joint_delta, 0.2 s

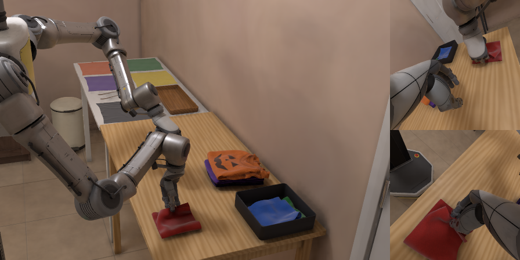R joints 31 14 -46 90 37 -94 -46, 544 -78 814, 9 -49 -87, -15 85 -50, 0, tips 18 46 133, 24 60 135, 6 59 134, -11 55 131. L joints 64 58 -103 114 20 -29 65, 564 139 912, 0 0 -100, -70 72 0, 35, tips 14 -25 134, 25 -76 135, 6 -76 135, -11 -77 131. Torso joints 851. Base. Camera 289 -1330 1747, 23 87 -44, 97 -23 4

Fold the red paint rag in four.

R493505517506521513487500t499498500i500499499m500502500r500506500 L500500500500500500500501t500500500i500500500m500500500r500500500 B500500500
